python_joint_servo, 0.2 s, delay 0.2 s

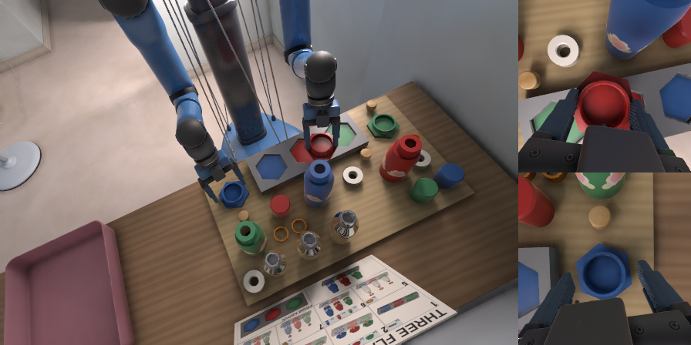R joints 1 -8 130 4 -100 -8, 443 -208 70, 39 6 -92, 15 -99 0, 89. L joints -15 0 130 3 -107 -6, 458 104 113, 38 -15 -91, -38 -92 0, 71. Torso joints 635. Base. Camera 824 -144 829, -45 5 -89, 40 90 -15
right.servo_j([0.021, -0.131, 2.271, 0.068, -1.740, -0.142])
right.gripper.move(0.089)
left.servo_j([-0.260, 0.008, 2.277, 0.052, -1.866, -0.108])
left.gripper.move(0.071)
torso.move(0.635)
base.move(0.000, 0.000, 0.000)

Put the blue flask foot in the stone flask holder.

right.servo_j([0.022, -0.132, 2.269, 0.071, -1.737, -0.142])
left.servo_j([-0.388, -0.069, 2.275, 0.024, -1.808, -0.052])
left.gripper.move(0.065)
